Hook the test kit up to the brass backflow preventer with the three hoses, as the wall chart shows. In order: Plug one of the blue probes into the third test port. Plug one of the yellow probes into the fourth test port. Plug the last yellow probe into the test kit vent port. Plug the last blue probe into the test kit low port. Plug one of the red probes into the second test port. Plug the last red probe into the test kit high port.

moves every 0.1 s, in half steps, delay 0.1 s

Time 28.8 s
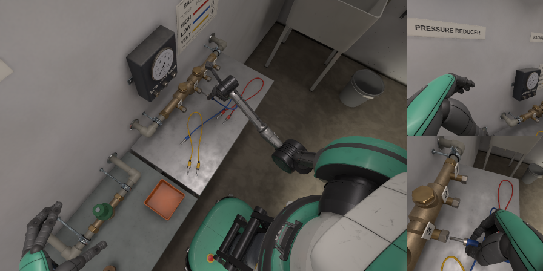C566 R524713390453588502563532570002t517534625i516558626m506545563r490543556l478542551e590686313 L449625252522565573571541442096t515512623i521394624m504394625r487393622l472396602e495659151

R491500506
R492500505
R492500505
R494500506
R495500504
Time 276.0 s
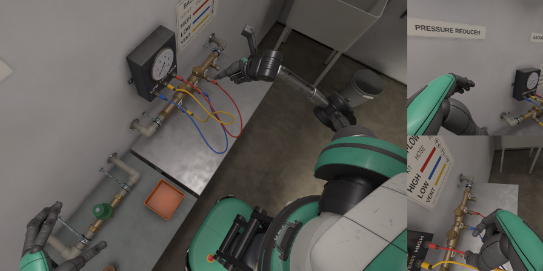C566 R530654374426567508549545575017t515524624i515570625m506544574r490540566l479539560e624658343 L449625252522565573571541442096t515512623i521394624m504394625r487393622l472396602e494659151

R552498507503502499500
R535500508
R518502505501500498500
R508502503
hold
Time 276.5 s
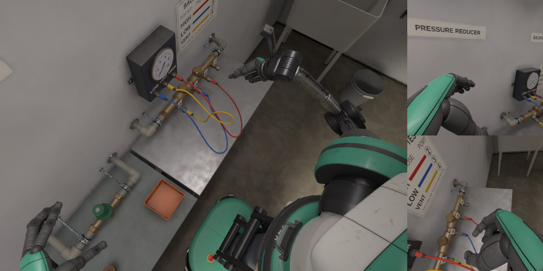C566 R539654375426567509549544576017t515524624i515570625m506544574r490540566l479539560e630660338 L449625252522565573571541442096t515512623i521394624m504394625r487393622l472396602e495659151

hold
hold
hold
hold
hold
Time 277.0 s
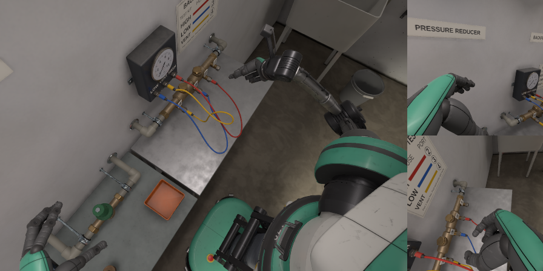C566 R539654375426567509549543575017t515524624i515570625m506544574r490540566l479539560e630660338 L449625252522565573571541442096t515512623i521394624m504394625r487393622l472396602e495659151

hold
hold
hold
hold
hold
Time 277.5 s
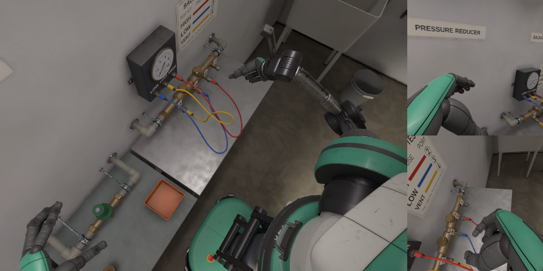C566 R539654375426567509549543575017t515524624i515570625m506544574r490540566l479539560e630660338 L449625252522565573571541442096t515512623i521394624m504394625r487393622l472396602e495659151

done
